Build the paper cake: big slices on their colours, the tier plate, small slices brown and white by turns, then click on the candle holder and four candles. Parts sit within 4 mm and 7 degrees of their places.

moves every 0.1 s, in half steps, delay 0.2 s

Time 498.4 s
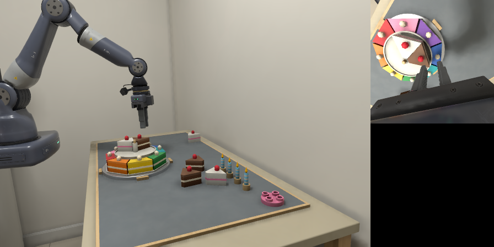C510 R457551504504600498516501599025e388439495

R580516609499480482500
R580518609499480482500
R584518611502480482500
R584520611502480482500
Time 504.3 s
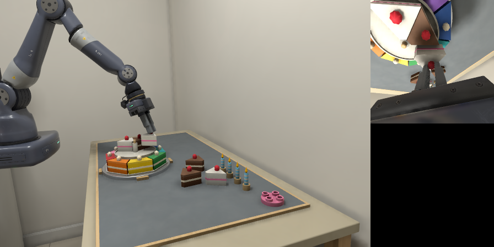C510 R465553487536592486537500593014e386438492

R499498501
hold
hold
R487506495
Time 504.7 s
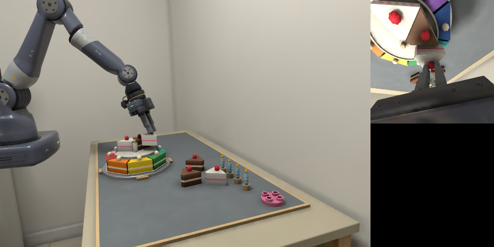C510 R465554488536592486537500593014e386438492

R479512492
R482512492
R489512497
R494512497
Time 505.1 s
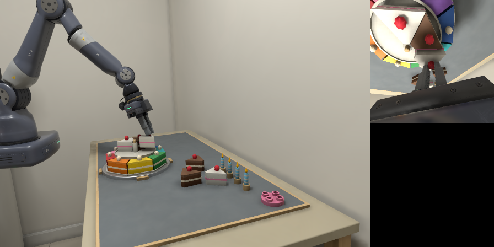C510 R462556487536592486537500593014e385437492

R499512499
R499510499
R497508500
hold
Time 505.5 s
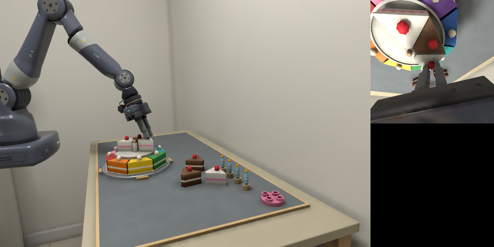C510 R461558486536592486537500593014e386438492

hold
hold
R499500499500500500511
hold
hold
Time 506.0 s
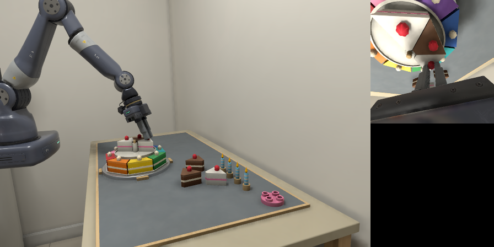C510 R461559487536592486537500593014e387439492

hold
R500488500
R500468500
R498458507501500501500
